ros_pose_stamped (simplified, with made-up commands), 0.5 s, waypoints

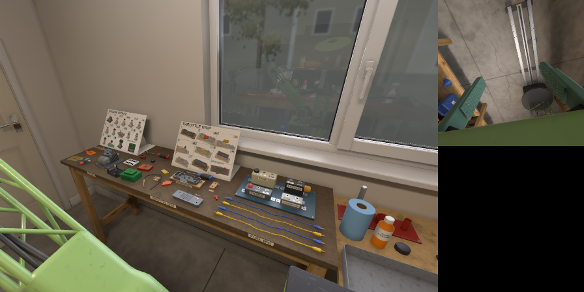R 972 176 205, 0 0 -100, 0 -100 0, 104. Head -64 25. Camera -19 112 671, 40 -81 -43, -90 -44 0
pose: {position: {x: 0.9719, y: 0.1763, z: 0.2054}, orientation: {x: 1.000, y: 0.000, z: 0.000, w: 0.000}}
gripper: {position: 0.1040}
head: {pan: -1.113, tilt: 0.444}

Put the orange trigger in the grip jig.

pose: {position: {x: 0.9772, y: 0.1436, z: 0.2053}, orientation: {x: 1.000, y: -0.017, z: 0.000, w: 0.000}}
